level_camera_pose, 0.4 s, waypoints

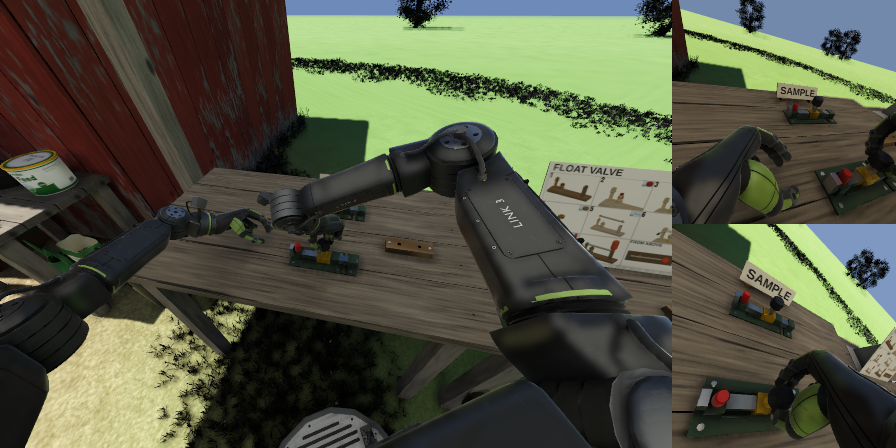R -34 461 413, 2 100 -1, 59 0 81, 26, tips 14 26 124, 25 67 125, 6 67 125, -10 41 57, -22 41 51. L -214 479 467, 76 64 -15, -20 1 -98, 34, tips 15 -22 124, 24 -72 126, 6 -72 126, -10 -41 66, -21 -40 60. Base. Head -18 43. Camera 536, 0 68 73, 100 0 0
R492615353502600499559500581026t500500500i500500500m500500500r500500500l500500500 L446620367576564485480501402034t500500500i500500500m500500500r500500500l500500500 B500500500 E500500

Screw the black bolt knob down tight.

R492615354501600497600499507011t506526491i497486495m500487495r500502499l500501499
